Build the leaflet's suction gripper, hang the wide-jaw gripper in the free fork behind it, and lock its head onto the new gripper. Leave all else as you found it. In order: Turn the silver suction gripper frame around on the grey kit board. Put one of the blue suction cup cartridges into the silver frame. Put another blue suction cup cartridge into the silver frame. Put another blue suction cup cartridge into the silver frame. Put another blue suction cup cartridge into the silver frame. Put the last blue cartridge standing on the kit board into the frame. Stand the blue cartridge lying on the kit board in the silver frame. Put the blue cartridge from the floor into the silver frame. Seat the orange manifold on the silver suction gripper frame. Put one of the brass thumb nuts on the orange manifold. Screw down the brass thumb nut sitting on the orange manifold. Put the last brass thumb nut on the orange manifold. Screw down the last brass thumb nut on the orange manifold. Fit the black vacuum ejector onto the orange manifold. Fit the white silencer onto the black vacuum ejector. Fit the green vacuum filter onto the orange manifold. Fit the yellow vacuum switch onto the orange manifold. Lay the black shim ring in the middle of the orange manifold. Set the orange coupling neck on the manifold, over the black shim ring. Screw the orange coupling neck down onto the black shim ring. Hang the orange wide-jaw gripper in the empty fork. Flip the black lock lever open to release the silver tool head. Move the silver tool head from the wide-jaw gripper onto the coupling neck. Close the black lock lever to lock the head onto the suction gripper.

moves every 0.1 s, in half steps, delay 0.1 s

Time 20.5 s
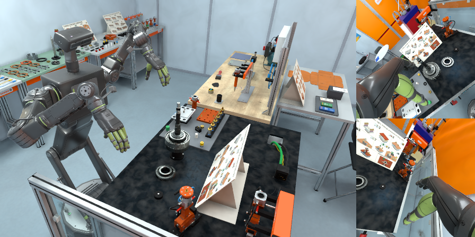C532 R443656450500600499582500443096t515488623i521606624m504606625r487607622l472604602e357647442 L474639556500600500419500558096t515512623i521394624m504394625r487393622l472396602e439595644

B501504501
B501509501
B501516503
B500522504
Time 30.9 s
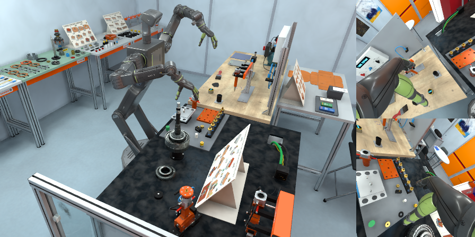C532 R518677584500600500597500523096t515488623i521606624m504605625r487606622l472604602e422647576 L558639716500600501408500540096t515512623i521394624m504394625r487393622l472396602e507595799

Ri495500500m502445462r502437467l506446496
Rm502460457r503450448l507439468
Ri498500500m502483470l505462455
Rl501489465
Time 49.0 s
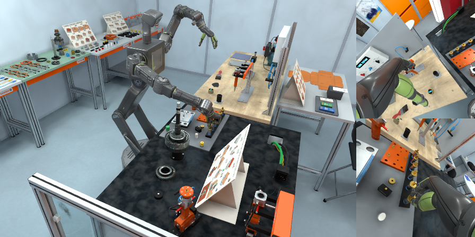C532 R558724580500600500566500575000t515541624i524556625m506554625r490540563l479539557e479662592 L558639717500600501408500540096t515512623i521394624m504394625r487393622l472396602e507595799

Ri498492497l500500498
Rr500500497l500500498
R497494500
R497480500r500501497l500501498
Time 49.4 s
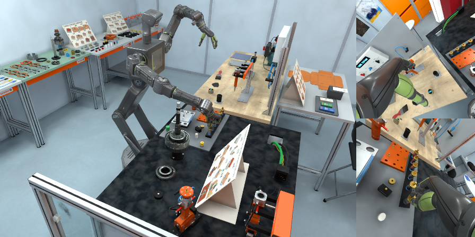C532 R558724580500600500566500575000t515540624i524556626m506554625r490540561l479539555e479662592 L558639717500600501408500540096t515512623i521394624m504394625r487393622l472396602e507595799

R497462503
R496450504500504500500e487466487
R493446504500510500500r499501499l500501499
R479454507500520500500
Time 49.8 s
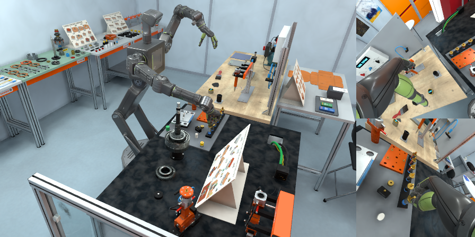C532 R558718580500600500567500575000t515540624i524556626m506553625r490541558l479540552e477658590 L558639717500600501408500540096t515512623i521394624m504394625r487393622l472396602e507595799

R464464512500530500500
R456468515500534500500r500501499l500501499
R447470518500540500500
R435476525500548500500e403456469
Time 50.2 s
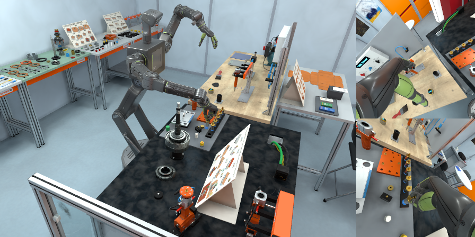C532 R552710582500600499580501560000t515540624i524556626m506553625r490542557l478542551e462650582 L558639717500600501408500540096t515512623i521394624m504394625r487393622l472396602e507595799

R425480529500552500500
R419486534501556501500
R417490536503558500500
R417498536503558500500e417504495
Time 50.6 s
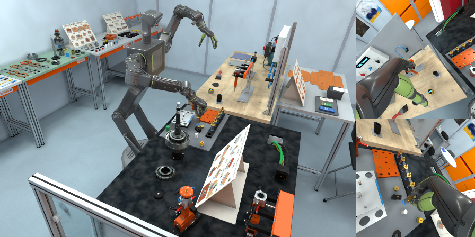C532 R536706587499600499597501526000t515540624i524556626m506553625r490542556l478542551e440642576 L558639717500600501408500540096t515512623i521394624m504394625r487393622l472396602e507595799

R418504533500558500500e422518498
R437512525500546500500e446520499
R464520515500528500500
R486518508500514503500
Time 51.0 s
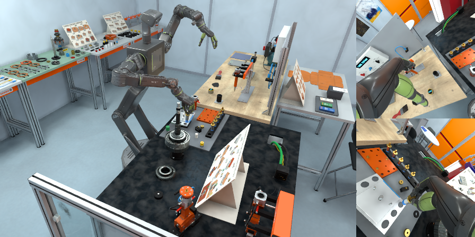C532 R520707593501600500599499487000t515540624i524556626m506553625r490542556l478542551e423644576 L558639716500600501408500540096t515512623i521394624m504394625r487393622l472396602e507595799

R497508503
hold
hold
hold
